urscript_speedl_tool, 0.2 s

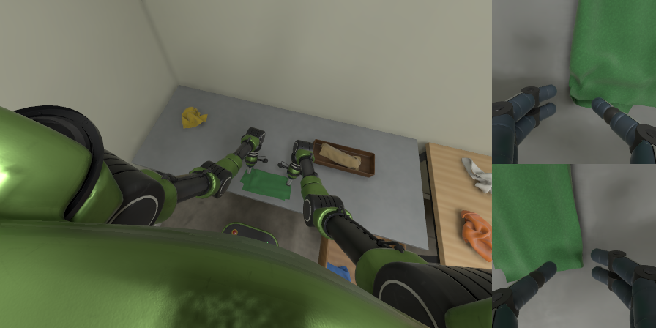R 242 953 346, 2 100 4, 32 -4 94, 39, tips 0 -29 145, 12 28 147, -12 28 147. L 29 951 412, 1 100 4, -26 4 -96, 40, tips 0 29 145, 12 -28 147, -12 -28 146. Base. Head 18 66. Camera 1804, 0 91 41, 100 0 0

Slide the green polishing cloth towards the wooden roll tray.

speedl(in_tool([-0.015, -0.007, -0.060, -0.19, -0.02, 0.35]), a=5) # right
rq_move(175) # right
set_thumb([0.000, 0.000, 0.000]) # right
set_index([0.000, 0.000, 0.000]) # right
set_middle([0.000, 0.000, 0.000]) # right
speedl(in_tool([-0.019, 0.006, -0.061, 0.20, -0.04, -0.35]), a=5) # left
rq_move(174) # left
set_thumb([0.000, 0.000, 0.000]) # left
set_index([0.000, 0.000, 0.000]) # left
set_middle([0.000, 0.000, 0.000]) # left
set_base([0.000, 0.000, 0.00])
set_head([0.00, 0.00])
